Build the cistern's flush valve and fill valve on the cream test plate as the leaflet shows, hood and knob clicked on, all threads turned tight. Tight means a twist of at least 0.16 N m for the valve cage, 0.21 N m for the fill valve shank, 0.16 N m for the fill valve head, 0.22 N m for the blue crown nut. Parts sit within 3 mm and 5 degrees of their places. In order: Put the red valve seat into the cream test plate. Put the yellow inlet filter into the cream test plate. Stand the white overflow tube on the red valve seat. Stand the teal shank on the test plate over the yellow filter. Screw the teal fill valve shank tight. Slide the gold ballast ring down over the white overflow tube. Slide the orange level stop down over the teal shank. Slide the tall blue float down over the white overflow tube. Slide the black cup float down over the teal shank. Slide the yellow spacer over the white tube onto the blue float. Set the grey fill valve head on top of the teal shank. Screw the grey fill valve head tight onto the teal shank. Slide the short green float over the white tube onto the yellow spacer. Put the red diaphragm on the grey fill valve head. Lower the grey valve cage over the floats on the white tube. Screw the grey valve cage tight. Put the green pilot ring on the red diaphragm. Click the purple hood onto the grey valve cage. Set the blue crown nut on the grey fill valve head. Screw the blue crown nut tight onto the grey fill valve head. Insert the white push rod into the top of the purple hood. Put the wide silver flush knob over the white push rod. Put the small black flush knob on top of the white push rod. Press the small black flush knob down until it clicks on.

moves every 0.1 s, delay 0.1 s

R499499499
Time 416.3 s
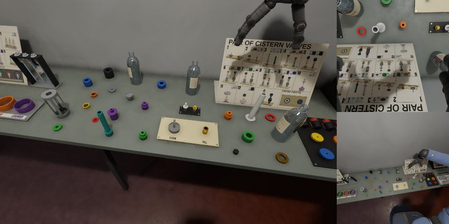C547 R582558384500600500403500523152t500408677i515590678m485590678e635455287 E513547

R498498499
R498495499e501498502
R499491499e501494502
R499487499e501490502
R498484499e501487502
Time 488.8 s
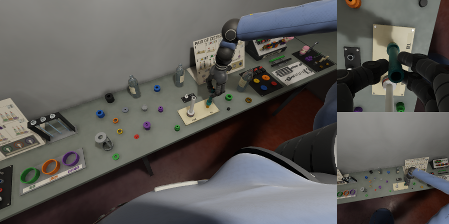C557 R565681404499600496546497411009t500483676i515516678m485513678e648545359 E479557

R500504498
R500507499
R500507499
R499505498
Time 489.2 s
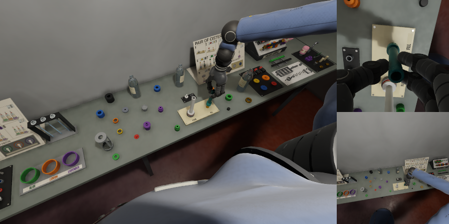C557 R565684404499600496546497411009t500483676i515516678m485513678e648546359 E479557

R499501498500499500500
hold
hold
R501498499t500508497i500495498m500494498
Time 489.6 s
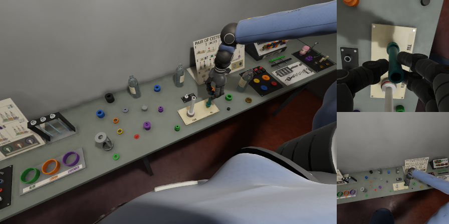C557 R565685403499600496546497412009t500483676i515515677m485514678e647547359 E479557

R501499499t500509497i500494498
hold
Rm500494498
hold
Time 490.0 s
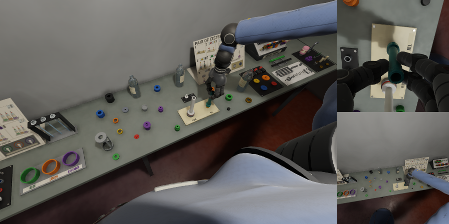C557 R565686404499600496546497412008t500484676i515515677m485514678e647547359 E479557

hold
R501499499500521499500
R502499498500542499500e506504495
R503499497500549500500
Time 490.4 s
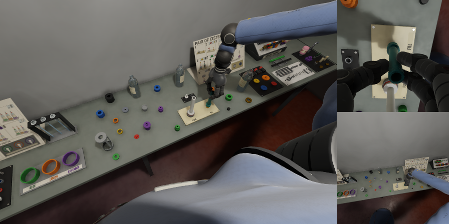C557 R565686404499600496536496407008t500484676i515515677m485514678e648548359 E479557

R503499496500548500500
R502499496500549500500e508504493
R502499495500549500500
R501499495500547500500
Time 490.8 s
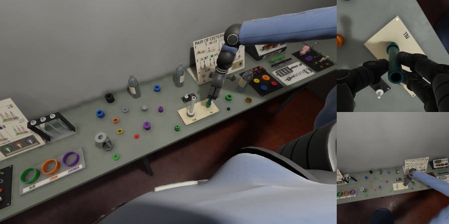C557 R565686403496600498464497407008t500484676i515514677m485514678e651549356 E479557

R500499494499547500500
R500499494499547500500e504504496
R499499494500546500500e503502497
R498499494500546500500e502503498
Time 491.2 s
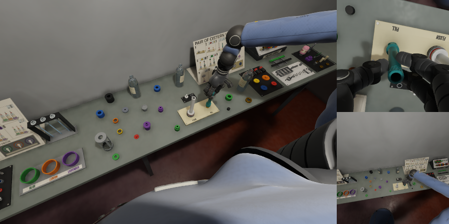C557 R566686403495600501412496453008t500483677i515514677m485513678e653551353 E479557

R498499494499546500500t500509496i500496499e501505499
R497499494499546500500e500506500
R496499494499546500500e499505501
R496499494500546500500e498503502
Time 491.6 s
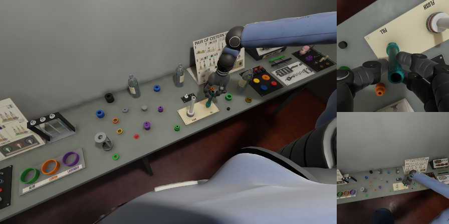C557 R565685402497600504402496520008t500483676i515514677m485513678e654552353 E479557

R495499495500546500500e498502503
R495499495500546500500e496504504
R494499496499545501500e496504504
R494499497499546501500
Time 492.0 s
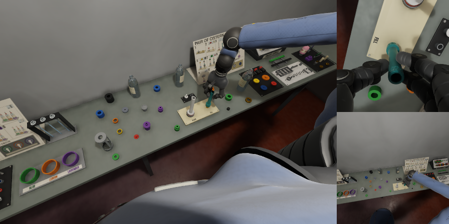C557 R565686402500600505438496578008t500484676i515514677m485514678e652554354 E479557

R494499498500546500500
R494499498500546500500
R494499499500544500500e495504505
R495499499500528500500e496501504
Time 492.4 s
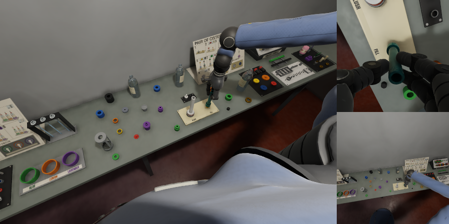C557 R564686402503600504502496600008t500484676i515514678m485515679e650556356 E479557

R495499499500510501500e497500502
R496499499500502501500e499502500
Re501502499
hold
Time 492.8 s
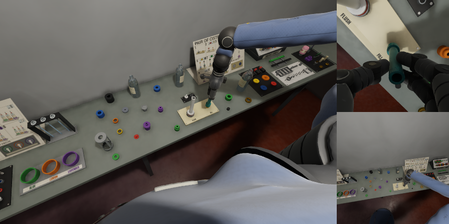C557 R564686402504600503527496596008t500484676i515514678m485515679e649556357 E479557

hold
Rt500506498i500497499m500493498
Rt500502499i500499499m500497499
Rt500499500i500501500m500501500
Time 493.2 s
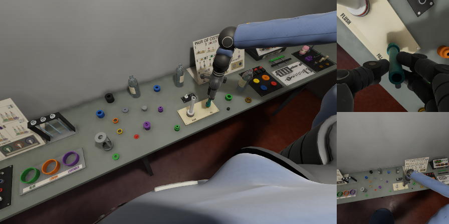C557 R564686402504600503527496596008t500484676i515514678m485515679e649556357 E479557

Rt500498500i500502500m500502500
Rt500497500i500503500m500503500
Rt500496500i500504500m500504500
Rt500494500i500506500m500508499
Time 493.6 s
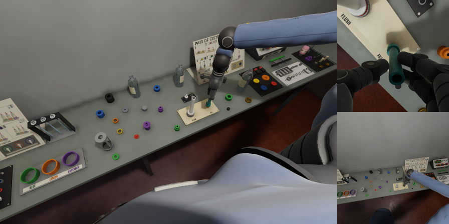C557 R564686402503600503527496596013t500482676i515516677m485517679e649556357 E479557

hold
Rm500505499
Ri500502500m500501500
R500498498500498500500m500499500
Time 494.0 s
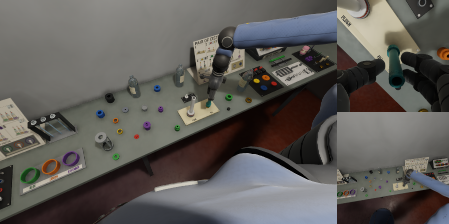C557 R564686402503600503527496596025t500476676i515522677m485525678e650556357 E479557

R501498498499484501500i500501501
R503498499497466502500m500498500
R503498499497457502500e504498496
R502499499499454501500
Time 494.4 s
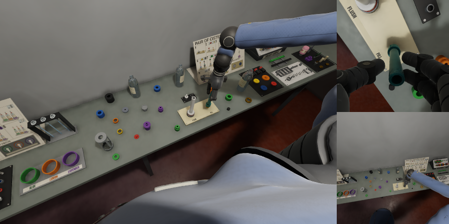C557 R564686402501600501502499600025t500476676i515523678m485524678e651556356 E479557

R501499500500453500500e499496501
R501498499500452500500
R500497500500452500500
R500499499500452500500e499498501
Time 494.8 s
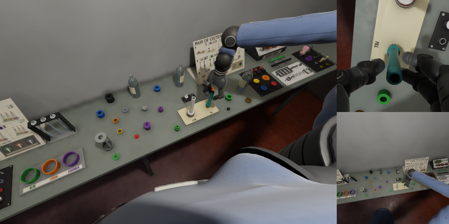C557 R565686402500600500436500577025t500476676i515523678m485523678e651554356 E479557

R500499499500453500500
R499498500501453500500
R499498500501453500500e498495502
R499498500500453500500
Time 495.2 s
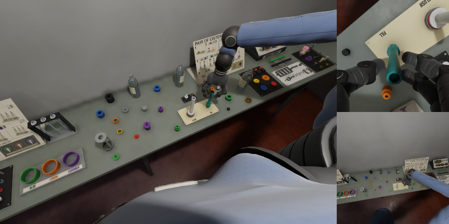C557 R565686402500600500401500515025t500476676i515523678m485523678e651553356 E479557

R499498500500452500500
R499499499500452500500
R499499499501453500500e497495503
R499498499501452500500
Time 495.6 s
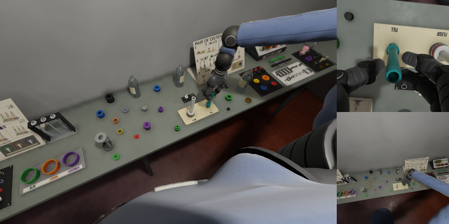C557 R565686403499600500416499446025t500476676i515523678m485523678e650552357 E479557

R498497500501452500500
R498499499500453499500
R498499499500453499500e496496504
R498498499500453500500
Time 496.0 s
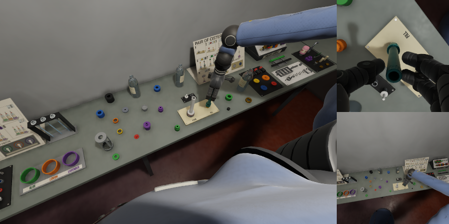C557 R565686403500600500473500404025t500476676i515523678m485523678e649549358 E479557

R499498499500452500500
R499499498500452500500e498495502
R498498498500453500500
R498498498501453500500
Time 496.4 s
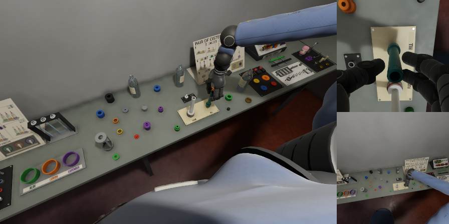C557 R564687403500600500543500410025t500476676i515523678m485523678e647547359 E479557

R499499497501453500500e500496500
R499498497500453500500
R498498498500452500500
R499498498500453500500e499495501
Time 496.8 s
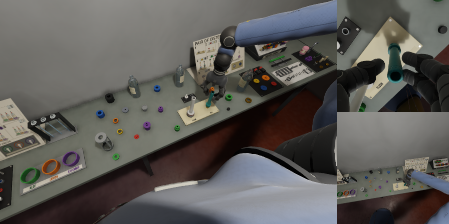C557 R564686403500600500592500461025t500476676i515523678m485523678e647545360 E479557

R500498497500453500500
R500498497500453500500
R500499498500453500500e499495501
R500498498500453500500
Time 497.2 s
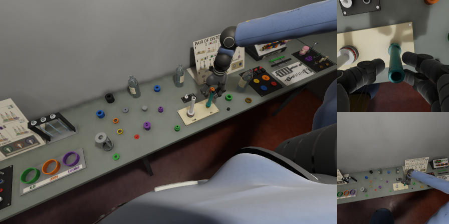C557 R564686402500600500595500532025t500476676i515523678m485523678e646543360 E479557

R500498498500463500500
R499499498500483500500
R500499498500496500500
R500498499
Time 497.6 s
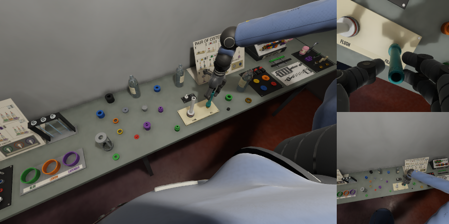C557 R564687402500600500567500574025t500476676i515523678m485523678e645542361 E479557

hold
Rt500504501i500494500m500496501
hold
Rt500504500i500494499m500495500
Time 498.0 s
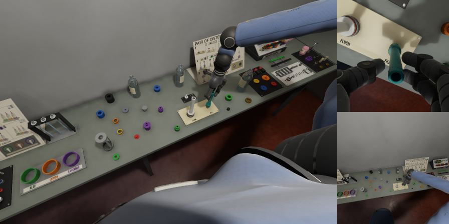C557 R564687402500600500566500575023t500477676i515522679m485522678e645542361 E479557

Rt500506500i500494500m500494500
Ri500494500m500494500
Rt500505500i500500499m500494500
Rt500502499i500497499m500498499
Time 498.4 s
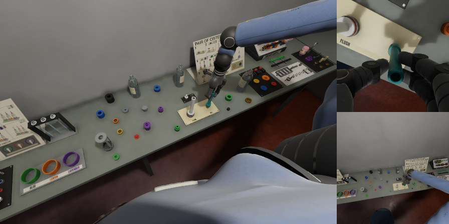C557 R564687402500600500567500575011t500483677i515516679m485517679e645542361 E479557

R499499498t500505498i500495498m500496498
Rt500506497i500493498m500495497
hold
R499498499500511500500
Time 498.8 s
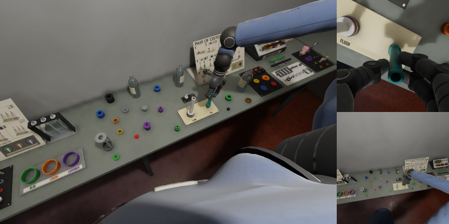C557 R564687402500600500567500575009t500484677i515516678m485516678e645542361 E479557

R499498499500530500500e501503499
R499498499500543500500
R498498499500547500500t500506497m500494498
R499498500500548500500t500507497i500493498e501507499
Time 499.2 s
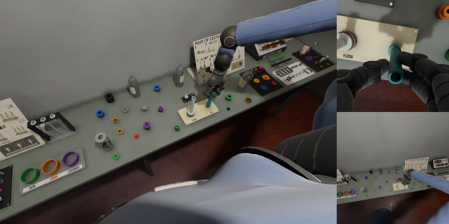C557 R564686402500600500590500544009t500484676i515515678m485516678e646542360 E479557

R499498499500548500500t500508497i500493497m500493498
R499498499500548500500
R500498499500548500500e501505499
R500498499500547500500
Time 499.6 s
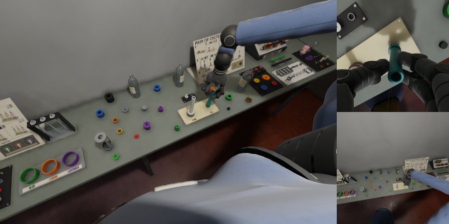C557 R564685403500600500596500473009t500484676i515515678m485515678e647545359 E479557

R499498499500547500500
R500498498500547500500
R500498498500547500500
R500498498500548500500
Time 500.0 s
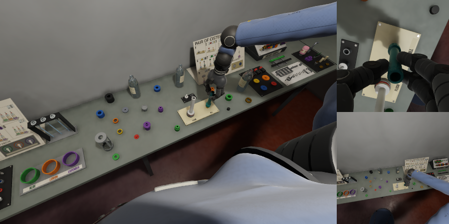C557 R564686403500600500555500416009t500483677i515515678m485514678e648548358 E479557

R500498498500548500500e500501501
R500498497499547500500
R499498497499548500500
R500498497500548500500e501505499
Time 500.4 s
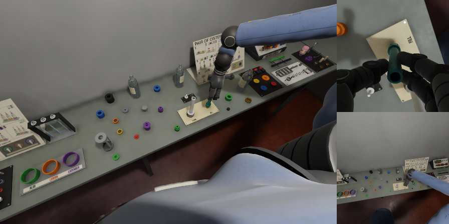C557 R565687403500600500485500401009t500483677i515514678m485514678e649549358 E479557

R500498497500548500500
R499498497500547500500
R499498497500547500500e501504499
R499498497500547500500
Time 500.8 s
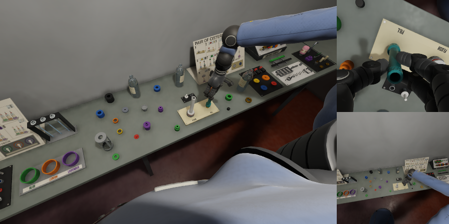C557 R565686403500600500423500436009t500483677i515514678m485514678e650551357 E479557

R498498497500547500500
R498498496500548500500e501504499
R498498496499547500500e501504499
R498498497499547500500e501505499
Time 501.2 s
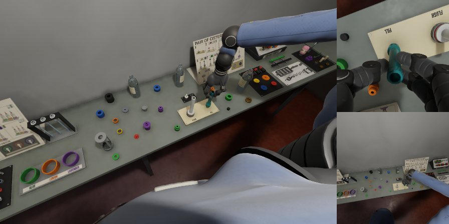C557 R566686402500600501400500503009t500483677i515514678m485514678e650552356 E479557

R497498497500548500500
R497498497500548500500e503502498
R497498497500547501500i500495499m500495498
R497498497500547500500
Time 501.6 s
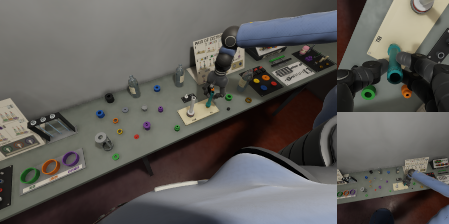C557 R565686402500600500427500569008t500483677i515514678m485514678e651553356 E479557

R497498498500547500500e501504499
R497498498500547500500
R497498498500547500500
R497498499500541500500e500502500
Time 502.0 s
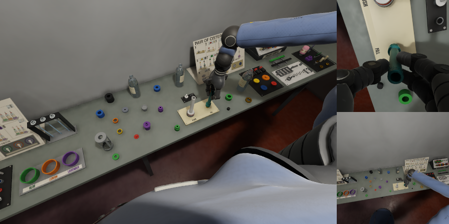C557 R565686402500600500490500599009t500484677i515514678m485515678e651555356 E479557

R498498499500522500500
R498498499500506500500
hold
hold
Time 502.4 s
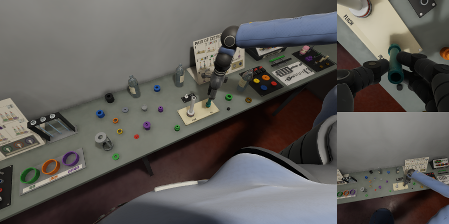C557 R565686402500600500527500596009t500484676i515515678m485515678e651556356 E479557

Rt500505498i500496499m500496499
Rt500501500i500499500m500499500
Rt500499500i500501500m500501500
Rt500497500i500503500m500503500
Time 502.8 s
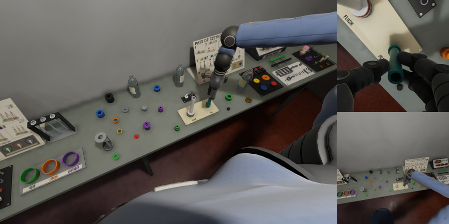C557 R565686402500600500527500596009t500483677i515515679m485516679e651556356 E479557

Rt500496500i500504500m500504500
Rt500494500i500507500m500506500
Rm500507500
Ri500504499m500504499
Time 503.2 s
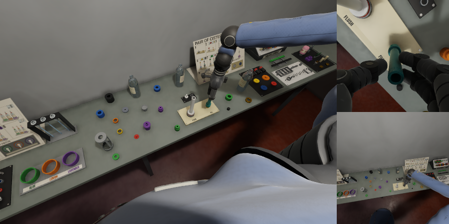C557 R564686402500600500527500596018t500479677i515519679m485520679e651556356 E479557

Rm500501500
Rt500499500
R500498498500493500500m500499500
R500498498501474500500
